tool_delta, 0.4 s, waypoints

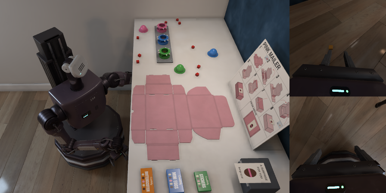R -176 1416 679, 0 100 0, -71 0 -71, 110. L 133 1631 959, 50 71 -50, -71 0 -71, 40. Base. Camera 1698, 0 75 66, 100 1 0

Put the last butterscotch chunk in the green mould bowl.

R500500500 L506470532501501499500 B500500500
